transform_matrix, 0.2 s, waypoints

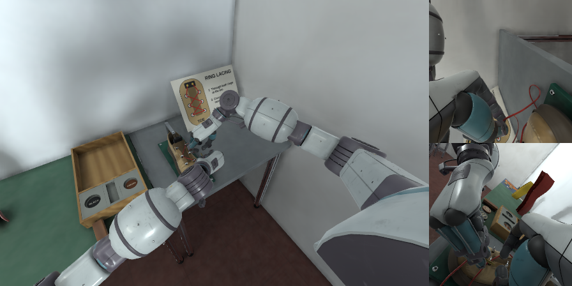R 641 -182 948, 9 22 -97, -16 97 20, 4, tips 24 40 133, 27 75 135, 8 54 88. L 599 -188 940, 83 11 -55, -14 99 -2, 0, tips 21 -48 154, 25 -67 156, 9 -55 80. Base. Head -23 45. Camera 122 -33 1536, 64 -28 -71, -40 -92 0
right matrix: -0.983 -0.160 0.086 0.641 -0.138 0.966 0.220 -0.182 -0.118 0.204 -0.972 0.948; gripper: 0.004; thumb: 0.024 0.040 0.133; index: 0.027 0.075 0.135; middle: 0.008 0.054 0.088
left matrix: -0.546 -0.145 0.826 0.599 -0.098 0.989 0.108 -0.188 -0.832 -0.022 -0.554 0.940; gripper: 0.000; thumb: 0.021 -0.048 0.154; index: 0.025 -0.067 0.156; middle: 0.009 -0.055 0.080
base: 0.000 0.000 0.000
head: -0.407 0.792

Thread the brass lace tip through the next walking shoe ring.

right matrix: -0.986 -0.159 0.041 0.642 -0.146 0.962 0.230 -0.151 -0.076 0.220 -0.972 0.943; gripper: 0.005; index: 0.027 0.076 0.135; middle: 0.008 0.055 0.093
left matrix: -0.635 -0.209 0.744 0.592 -0.168 0.977 0.131 -0.161 -0.754 -0.042 -0.655 0.934; thumb: 0.023 -0.059 0.150; index: 0.027 -0.056 0.152; middle: 0.009 -0.056 0.078
head: -0.405 0.793
